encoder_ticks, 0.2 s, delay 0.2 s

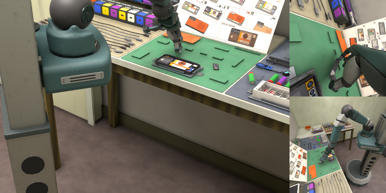R joints -39 51 106 -19 -30, 517 361 23, 29 -15 -94, 47 89 0, 36, tips 14 12 113, 15 83 115, 6 44 67. Torso joints 694. Base. Camera -99 -1131 767, 26 82 -51, 95 -30 0
1608,2631,3259,1834,1706,36,14,12,113,15,83,115,6,44,67,694,0,0,2048

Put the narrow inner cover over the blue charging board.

1612,2615,3262,1865,1739,21,14,15,112,15,79,114,6,44,67,694,0,0,2048
